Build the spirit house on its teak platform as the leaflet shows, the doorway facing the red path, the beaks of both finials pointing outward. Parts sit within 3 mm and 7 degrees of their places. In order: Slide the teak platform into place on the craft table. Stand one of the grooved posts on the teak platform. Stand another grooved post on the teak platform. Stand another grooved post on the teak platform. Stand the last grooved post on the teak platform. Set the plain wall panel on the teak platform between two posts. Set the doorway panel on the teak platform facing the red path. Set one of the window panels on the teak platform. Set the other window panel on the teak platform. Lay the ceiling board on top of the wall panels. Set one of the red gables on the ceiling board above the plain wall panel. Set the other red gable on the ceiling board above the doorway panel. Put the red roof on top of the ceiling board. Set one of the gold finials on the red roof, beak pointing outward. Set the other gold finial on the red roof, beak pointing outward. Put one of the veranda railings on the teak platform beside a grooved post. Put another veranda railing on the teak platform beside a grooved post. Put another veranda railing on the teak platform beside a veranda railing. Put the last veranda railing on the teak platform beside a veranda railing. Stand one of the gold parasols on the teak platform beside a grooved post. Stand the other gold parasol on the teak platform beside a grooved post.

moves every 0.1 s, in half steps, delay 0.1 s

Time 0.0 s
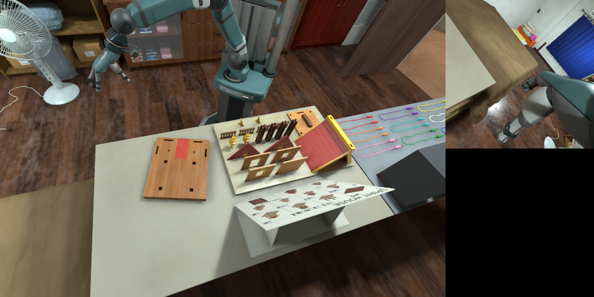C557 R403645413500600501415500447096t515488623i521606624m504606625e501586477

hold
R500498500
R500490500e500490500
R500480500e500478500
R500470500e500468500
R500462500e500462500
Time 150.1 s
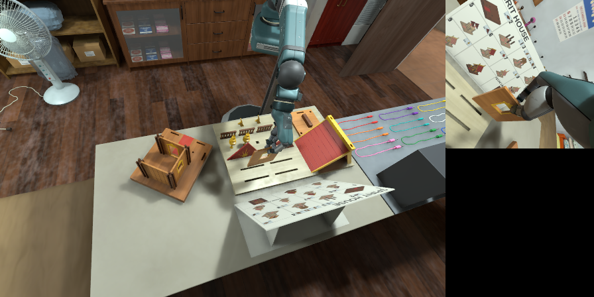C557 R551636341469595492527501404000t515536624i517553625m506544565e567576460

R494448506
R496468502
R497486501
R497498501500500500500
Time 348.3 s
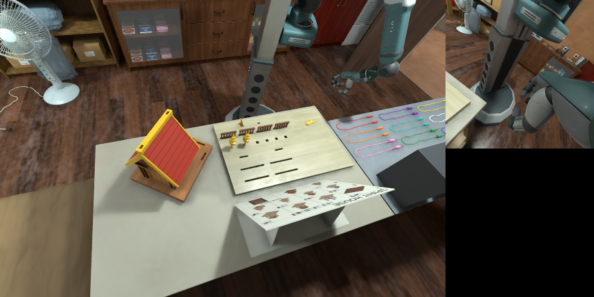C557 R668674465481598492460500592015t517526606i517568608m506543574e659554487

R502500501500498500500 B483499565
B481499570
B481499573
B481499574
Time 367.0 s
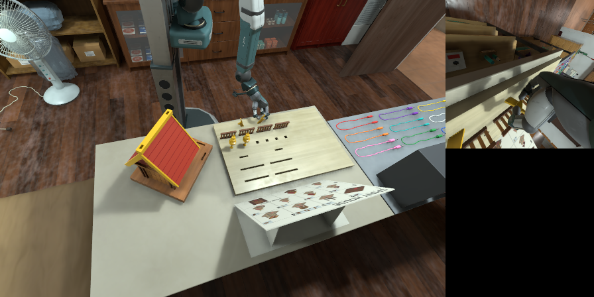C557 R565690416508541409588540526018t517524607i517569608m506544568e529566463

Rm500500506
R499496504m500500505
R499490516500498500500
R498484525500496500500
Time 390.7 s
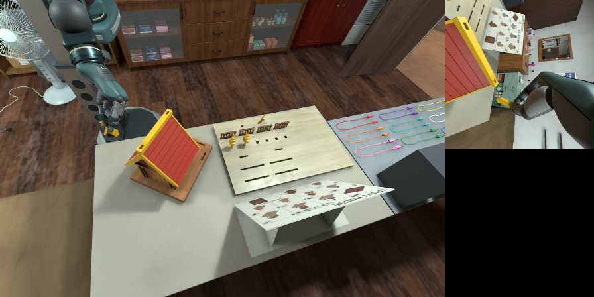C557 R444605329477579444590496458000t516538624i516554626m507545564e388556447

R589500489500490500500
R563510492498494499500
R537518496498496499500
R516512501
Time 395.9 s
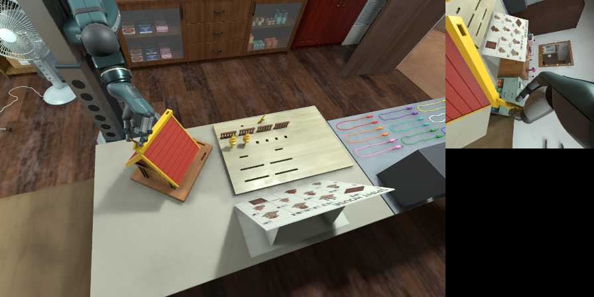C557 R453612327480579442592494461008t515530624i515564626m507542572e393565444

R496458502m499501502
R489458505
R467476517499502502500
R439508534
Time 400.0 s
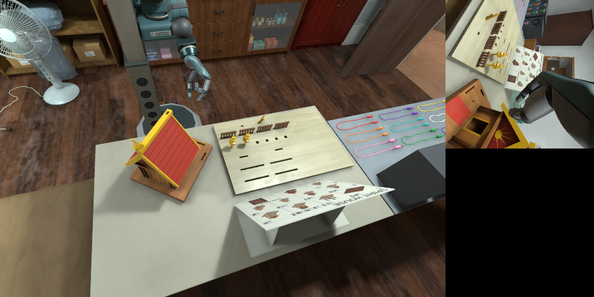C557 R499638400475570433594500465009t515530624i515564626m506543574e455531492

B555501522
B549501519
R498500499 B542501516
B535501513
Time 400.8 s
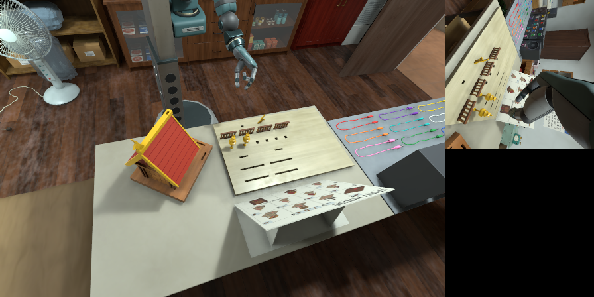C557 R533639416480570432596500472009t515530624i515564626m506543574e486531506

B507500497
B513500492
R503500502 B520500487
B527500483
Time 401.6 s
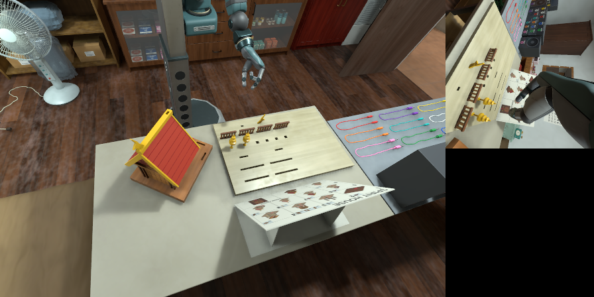C557 R542638417473570434593500462009t515530624i515564626m506543574e503531511

B553499468
B557498464
B561498462
B565498462
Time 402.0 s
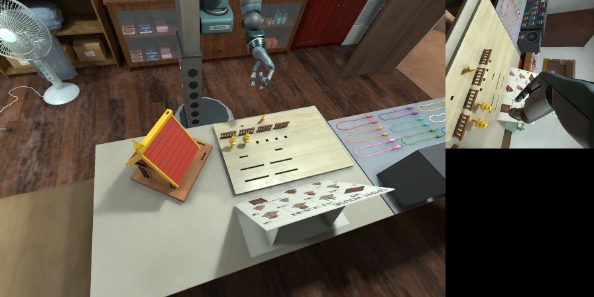C557 R552638417466570437588500452009t515530624i515564626m506543574e523531515

B567498460
B569497457
B571497456
B572497457
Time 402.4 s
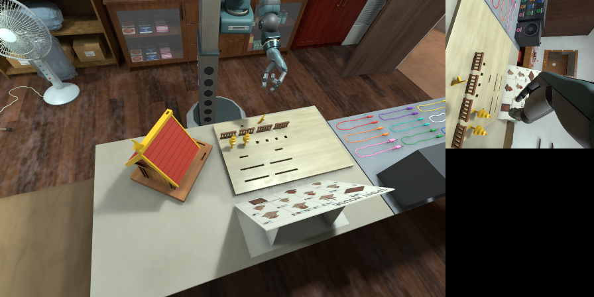C557 R562638416459570442582500443009t515530624i515564626m506543574e548531516

B572497457
R498500499 B572497457
B571497458
B570497458
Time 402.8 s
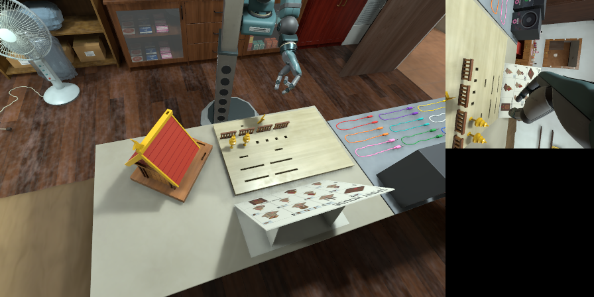C557 R577638413451570449572500431009t515530624i515564626m506543574e574531514

B568497459
B565497461
B562497464
B559498466
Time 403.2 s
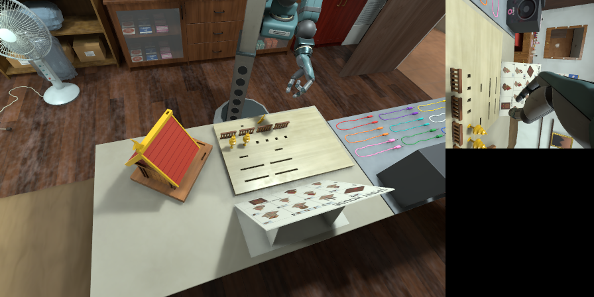C557 R586638409445570454564500423009t515530624i515564626m506543574e597531509

B555498469
B550498470
B546498473
B541498477
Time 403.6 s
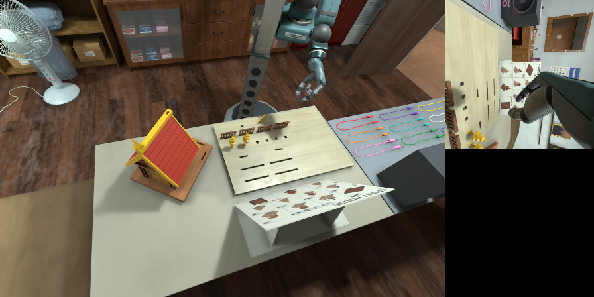C557 R594638405441570460557500418009t515530624i515564626m506543574e614531504

B535499481
B529499484
R500500500 B523499487
B516499490
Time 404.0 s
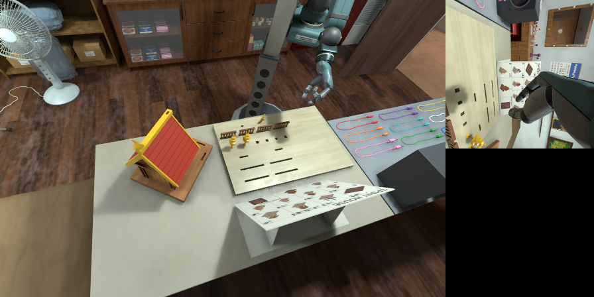C557 R599638402439570463552500415009t515530624i515564626m506543574e625531500

B510499494
hold
hold
hold
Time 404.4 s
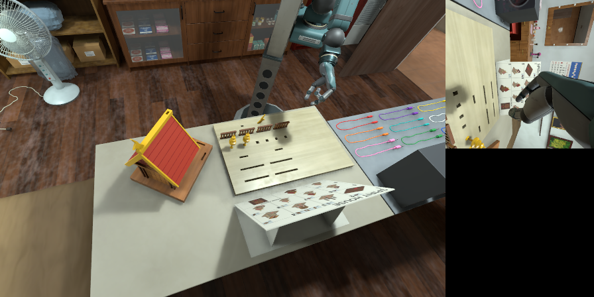C557 R600638401439570463552500414009t515530624i515564626m506543574e627531499

hold
hold
hold
hold
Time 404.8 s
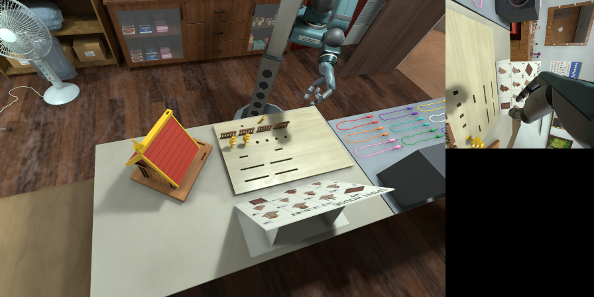C557 R600639401439570463551500414009t515530624i515564626m506543574e627531499

hold
hold
R486516507500504500500 B500500500
R468534515500506500500
R453550519500510500500
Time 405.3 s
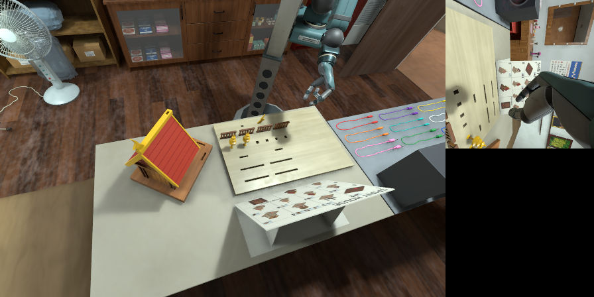C557 R596642403438570465549500413009t515530624i515564626m506543574e625532497

R443560524500512500500
R438566528500514500500
R434568531500514500500
R432570529500514500500
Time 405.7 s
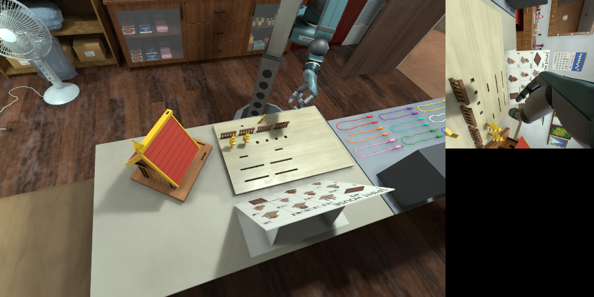C557 R583656409435571471540500408009t515530624i515564626m506543574e617539490

R435568529500514500500
R438564528500514500500
R445556526500512500500
R458542520500510500500
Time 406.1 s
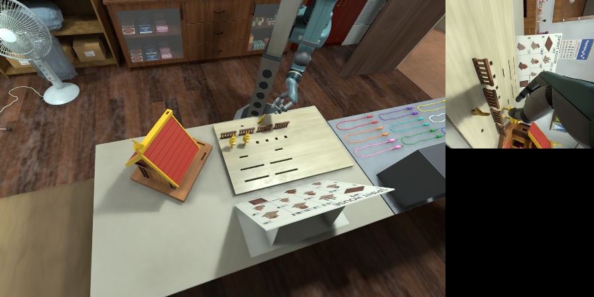C557 R571669414433571478532500405009t515530624i515564626m506543574e608549483

R472528513500506500500
R486516507
R492506504
hold
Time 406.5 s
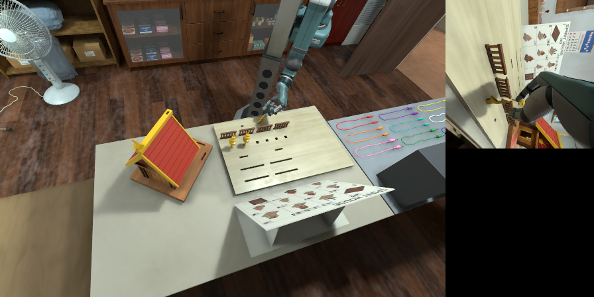C557 R566675417432571480528500404009t515530624i515564626m506543574e605552482

R500498500500500500500
hold
R500500500
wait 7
R503516499
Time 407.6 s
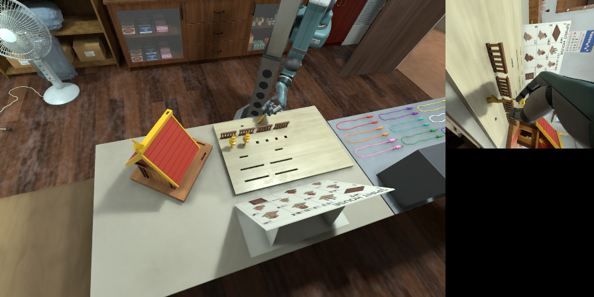C557 R566675417432571480528500404009t515530624i515564626m506543574e605552482

R503532499
R500538500
R500538500
R500534500
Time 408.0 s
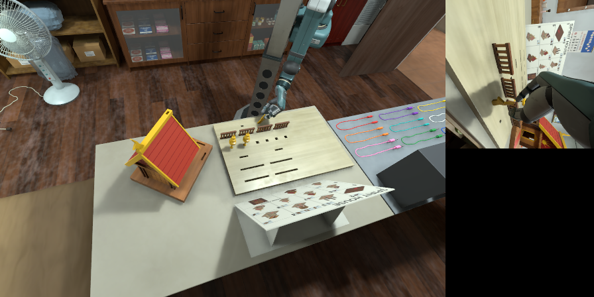C557 R566682417432571480528500404009t515530624i515564626m506543574e603558478

R500528500
R502516501
R502506501
hold
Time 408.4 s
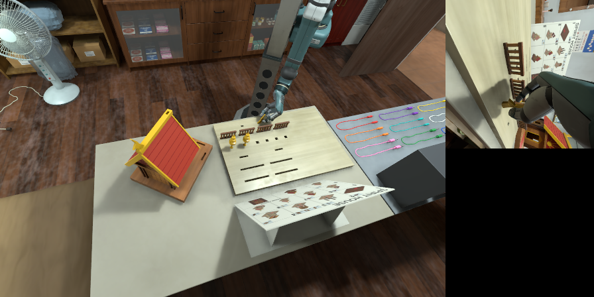C557 R566686417432571480528500404009t515530624i515564626m506543574e602562476

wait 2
R500500500t500505500i501494500
hold
Rt500505500i501494500
Rt500505500i501494500
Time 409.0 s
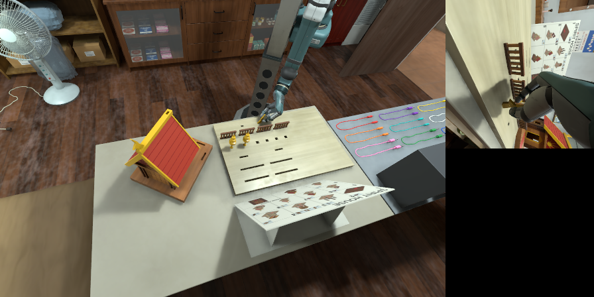C557 R566686417432571480528500404003t515534624i516559626m506543574e602562476

Rt500505500i501494500
Rt500505500i501494500
Rt500501499i500497499
Rt500505498i500493497m500500499
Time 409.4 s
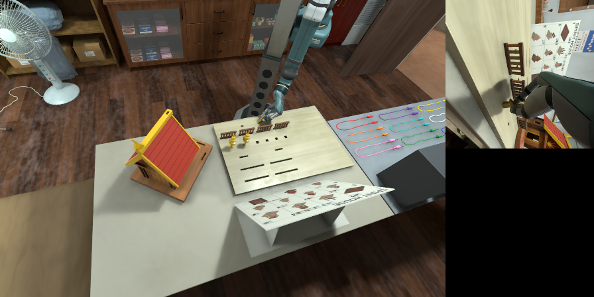C557 R566686417432571480528500404000t515537625i517555627m506543574e602562476

Rt501508497i501492496m501500497
Ri501493497
Ri501493498m500500497
Rm500500497
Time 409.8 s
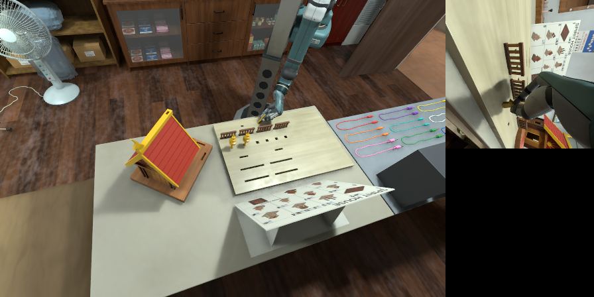C557 R566686417432571480528500404000t515538624i516554625m507543572e602562476

R500494500m500500497
R500484500
R500476500m500500497
R500476500
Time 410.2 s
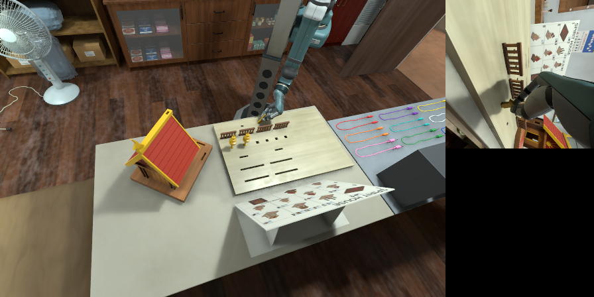C557 R566684417432571480528500404000t515538624i516554626m507543568e603559478

R500482500
R500492500m500500497
R500498500
hold
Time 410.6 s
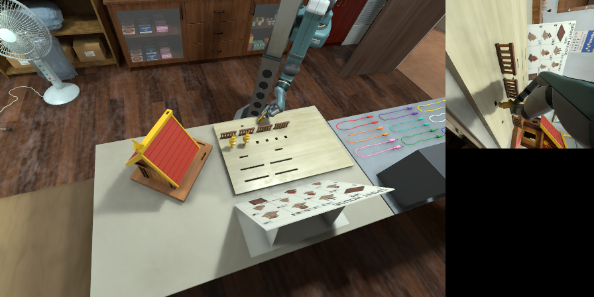C557 R566681417432571480528500404000t515538624i516554626m507544564e604557479

Rm500501499
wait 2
R499478497
R497452493497500501500
R497432491496502499500
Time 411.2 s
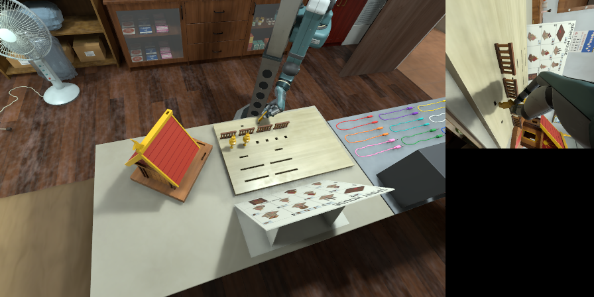C557 R566677416432571480528500404000t515538624i516554626m507545564e605553481

R495418489
R494408487498502499500
R494406487496502499500
R495412489
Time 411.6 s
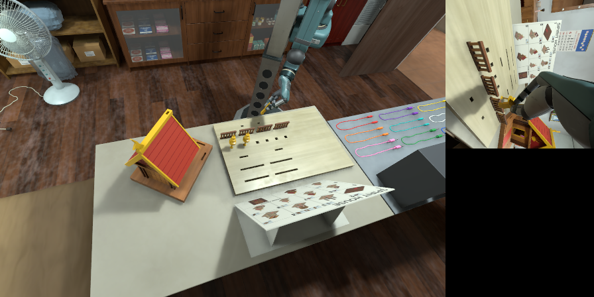C557 R565657413432570479527496404000t515538624i516554626m507545564e610541491

R495422489498502499500
R496440492498502499500
R497460493
R498480496
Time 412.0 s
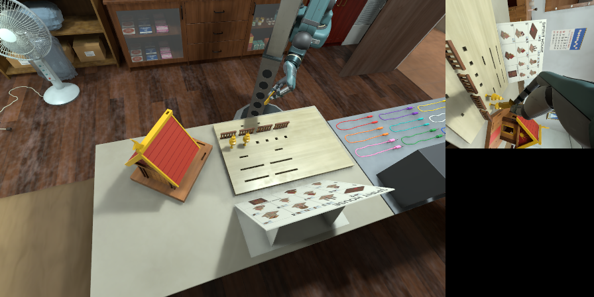C557 R564643411433571478526495404000t515538624i516554626m507545564e613535498

hold
R500500500499500502500
R500500500
hold
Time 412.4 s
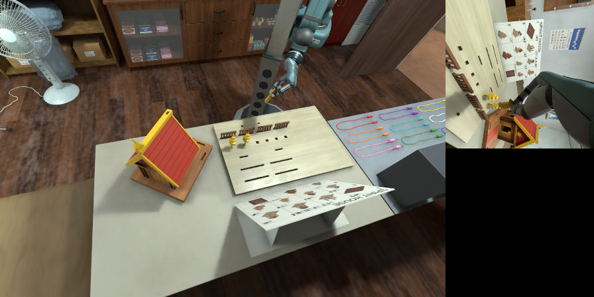C557 R564642411432570478526495404000t515538624i516554626m507545564e614534498

hold
B498500501
B493500504
B488500507
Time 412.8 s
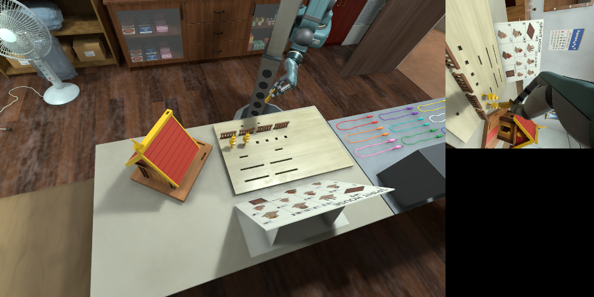C557 R564642411432570477527495404000t515538624i516554626m507545564e613534499

B483500509
B479500510
B475500513
B470500515
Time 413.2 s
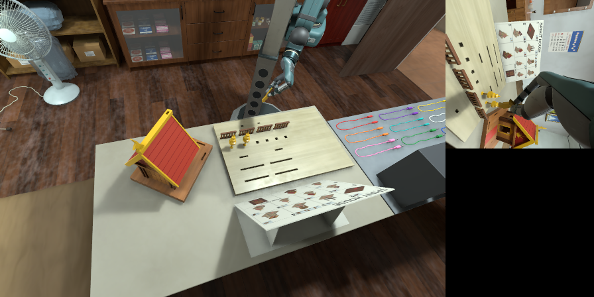C557 R560642412433570475530495405000t515538624i516554626m507545564e606534501

B465499518
B461499521
R500500500 B458499522
B454499523
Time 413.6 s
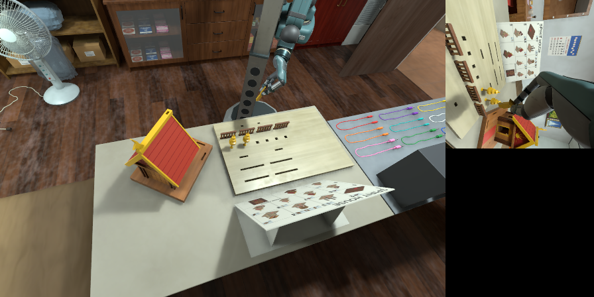C557 R552642413435570471536495407000t515538624i516554626m507545564e593534505

B450499526
B446499528
R500500500 B443498530
B440498533
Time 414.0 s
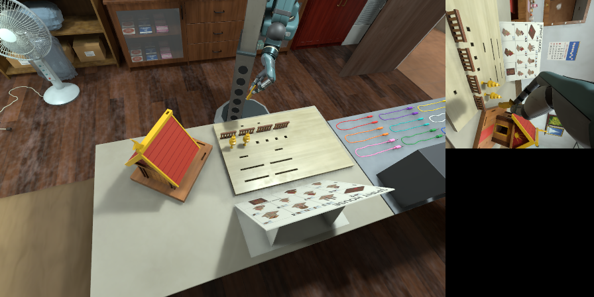C557 R541642414438570465545495411000t515538624i516554626m507545564e574534509

B438498533
B436498533
B433498535
B431498536
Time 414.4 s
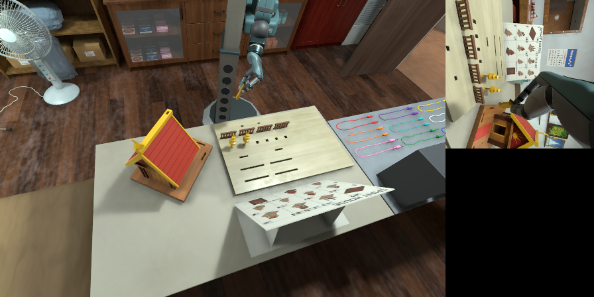C557 R527642414442570458554495416000t515538624i516554626m507545564e551534512

B429497538
B427497539
B427497538
B427497537
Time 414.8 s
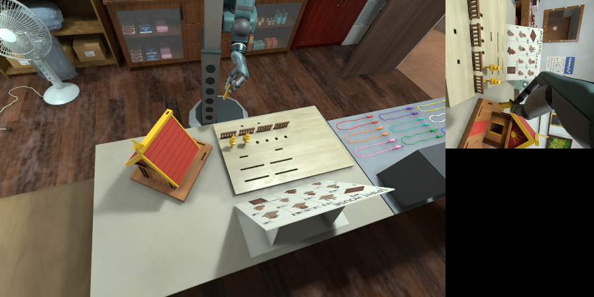C557 R513642412448570452564495423000t515538624i516554626m507545564e525534512

B426497538
B426497538
B426497538
B427497538
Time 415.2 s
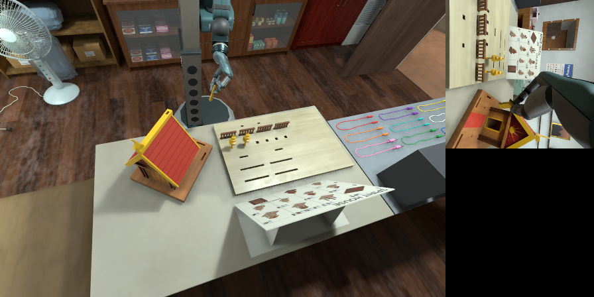C557 R500642409453570446572495430000t515538624i516554626m507545564e498534509

B428497538
B429497537
B430498535
B432498534
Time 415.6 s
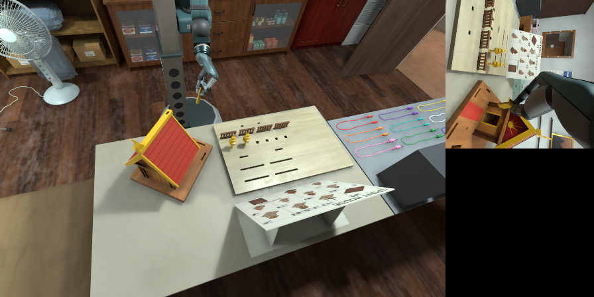C557 R486642404460570441579495439000t515538624i516554626m507545564e473534503

B434498535
B437498535
B439498533
B442498531
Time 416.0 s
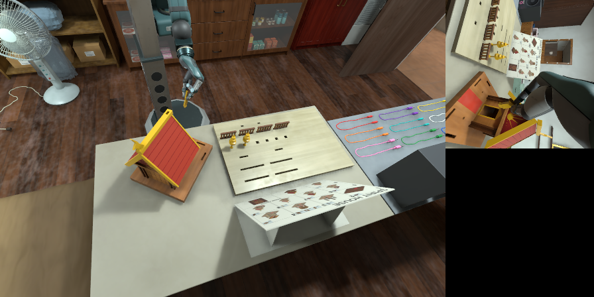C557 R474642397467570437586495449000t515538624i516554626m507545564e451534496

B445498528
B449498526
B452498524
B456499522
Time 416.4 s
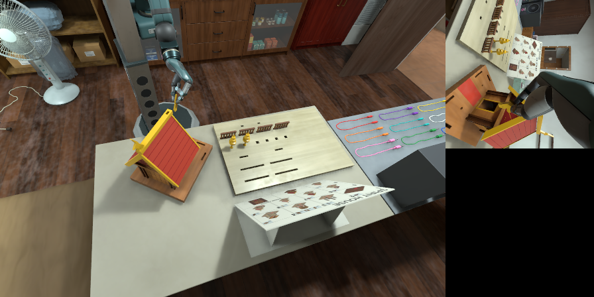C557 R467642393472570435589495456000t515538624i516554626m507545564e434534488

B460499519
B464499518
R500500500 B468499516
B472499513
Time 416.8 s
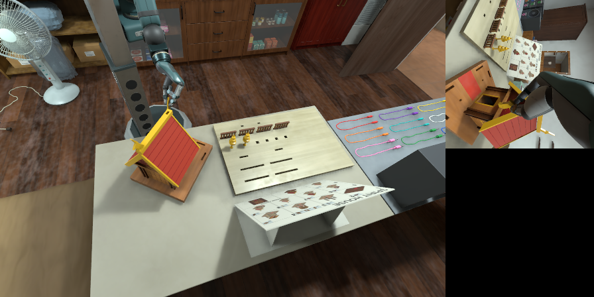C557 R460642388476570433592495461000t515538624i516554626m507545564e423534481

B477499510
B482499507
B486500505
B491500504
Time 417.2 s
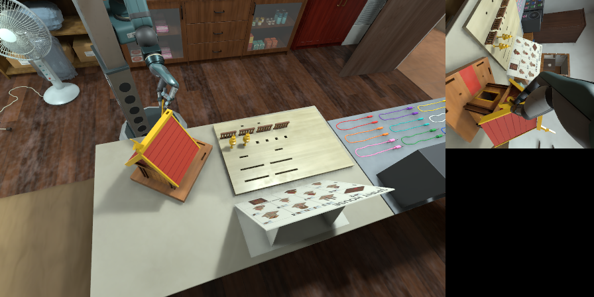C557 R457642385478570432593495464000t515538624i516554626m507545564e417534477

hold
hold
hold
hold
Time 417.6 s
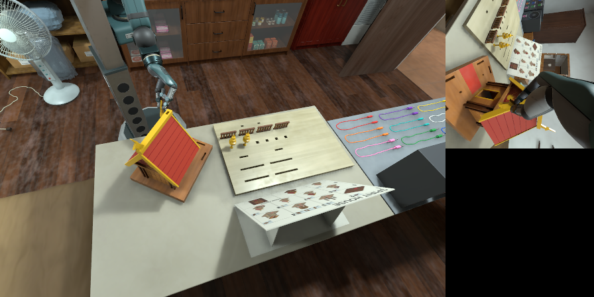C557 R457642385478570432593495464000t515538624i516554626m507545564e416534477

hold
hold
hold
hold
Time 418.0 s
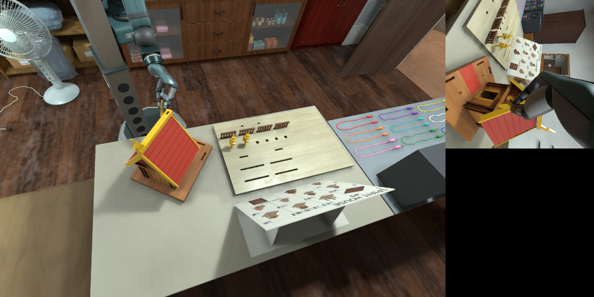C557 R457642385478570432593495464000t515538624i516554626m507545564e416534477

hold
R500478500
R500456500
R500434500
R501420498
